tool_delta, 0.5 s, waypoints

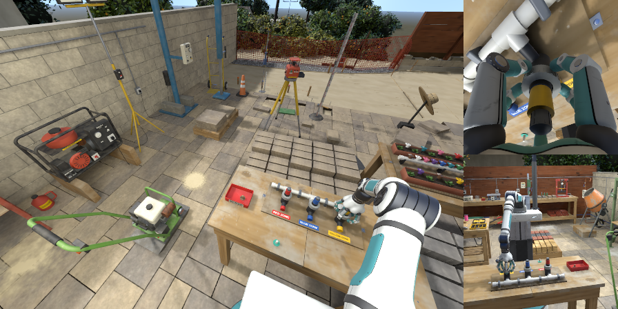R 633 902 465, 0 100 0, -42 0 -91, 56, tips 0 -35 145, 34 -11 146, 21 30 146, -22 29 146, -34 -11 145. Base. Camera 982, 0 69 72, 100 0 0

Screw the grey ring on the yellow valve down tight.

R500500501500500493516t500492501i508498500m505506500r496506501l491497501 B500500500
